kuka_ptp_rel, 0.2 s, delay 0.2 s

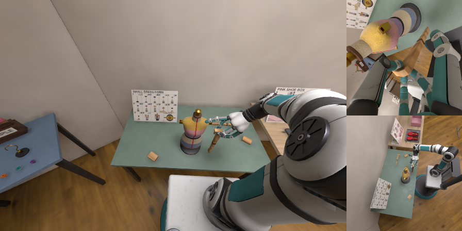R joints 31 -4 129 29 77 136, 374 -46 369, -1 56 -83, -100 -3 -1, 20, tips 0 -18 146, 89 -29 145, 10 14 146, -11 14 146, -89 -29 145. Torso joints 674. Base. Camera 19 190 897, 66 3 -75, 5 -100 0

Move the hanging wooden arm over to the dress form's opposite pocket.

PTP_REL {A1 -0.06, A2 0.93, A3 -1.17, A4 0.15, A5 0.00, A6 0.57}
GRIP(4.9)
